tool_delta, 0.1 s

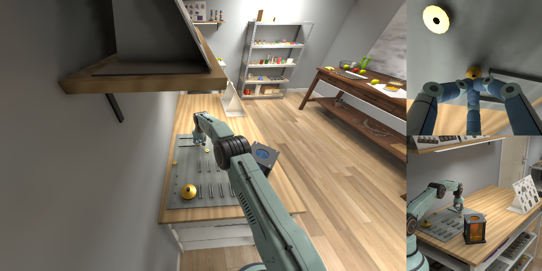R -35 666 693, -9 96 28, -97 -14 18, 0, tips 0 -8 144, 6 2 144, -6 2 143. Base. Head -5 41. Camera 712, 0 66 75, 100 0 0

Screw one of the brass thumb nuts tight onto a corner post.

R498499513500499500525t500520487i476487479m524486480
